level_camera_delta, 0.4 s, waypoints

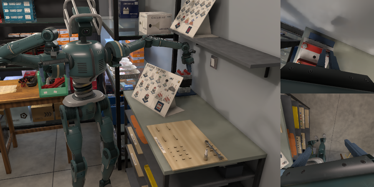R -412 424 1176, 0 100 0, -82 0 -57, 110. L 409 640 1970, 26 96 10, 41 -2 -91, 12. Base. Camera 842, 0 40 92, 100 -1 0

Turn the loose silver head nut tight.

R500500500 L500501501500553499494 B500500500
